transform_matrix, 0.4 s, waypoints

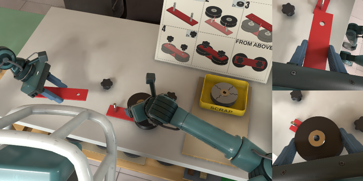R 483 -18 86, 48 43 -77, 66 -75 -1, 89. L 454 247 100, 12 -63 -77, -98 -18 -1, 44. Camera -56 -189 922, 57 20 -80, 28 -96 -3
right matrix: 0.581 0.659 0.478 0.483 0.502 -0.752 0.427 -0.018 0.641 -0.008 -0.768 0.086; gripper: 0.089
left matrix: 0.129 -0.984 0.122 0.454 -0.756 -0.178 -0.630 0.247 0.642 -0.011 -0.767 0.100; gripper: 0.044

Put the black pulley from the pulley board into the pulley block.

right matrix: 0.523 0.727 0.445 0.488 0.550 -0.687 0.476 0.078 0.652 -0.004 -0.758 0.075; gripper: 0.079
left matrix: 0.129 -0.984 0.123 0.454 -0.754 -0.178 -0.632 0.248 0.644 -0.011 -0.765 0.101; gripper: 0.034
